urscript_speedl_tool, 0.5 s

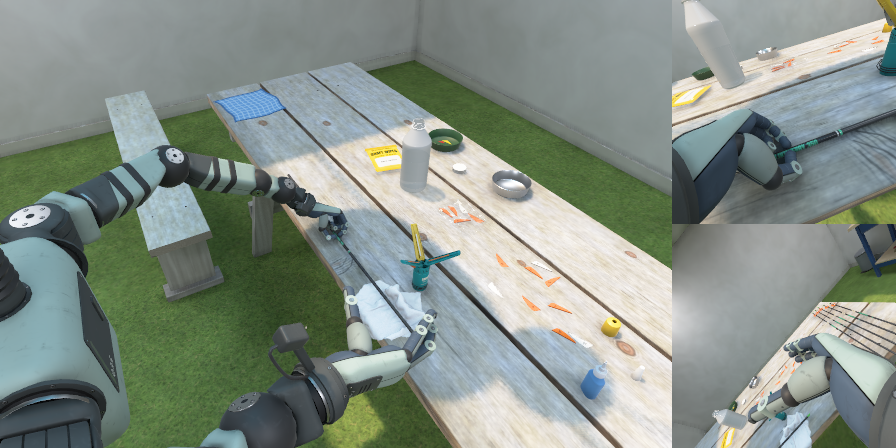R 49 414 340, 21 -1 98, 95 25 -20, 81, tips 13 -10 103, 18 89 104, 3 90 105, -11 90 102. L -15 811 907, 33 82 -47, -83 1 -56, 2, tips 15 -25 91, 17 -42 92, 5 -37 56, -8 -35 51. Camera 1571, -2 64 77, 100 3 0

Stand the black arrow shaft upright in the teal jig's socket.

speedl(in_tool([0.000, 0.000, 0.000, 0.00, 0.00, 0.00]), a=5) # right
rq_move(0) # right
set_thumb([0.000, 0.000, 0.000]) # right
set_index([0.000, 0.000, 0.000]) # right
set_middle([0.000, 0.000, 0.000]) # right
set_ring([0.000, 0.000, 0.000]) # right
speedl(in_tool([0.000, 0.000, 0.000, 0.00, 0.00, 0.00]), a=5) # left
rq_move(209) # left
set_thumb([-0.002, 0.016, 0.000]) # left
set_index([-0.003, -0.028, 0.001]) # left
set_middle([0.000, 0.000, 0.007]) # left
set_ring([0.000, 0.000, 0.004]) # left
